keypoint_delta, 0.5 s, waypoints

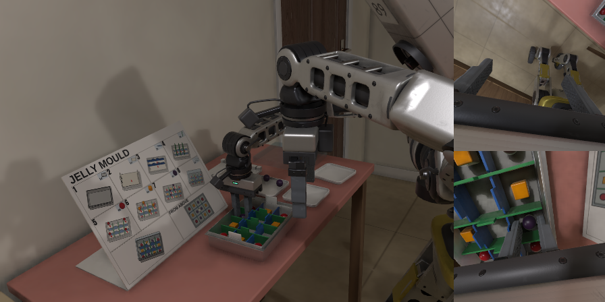R -7 610 1014, 0 100 0, -84 0 54, 25. L 99 332 605, 0 100 0, 29 0 96, 110. Base. Camera 647, -3 38 92, 100 8 0

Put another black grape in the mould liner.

R508447538511500493487500506 L500500500 B500500500
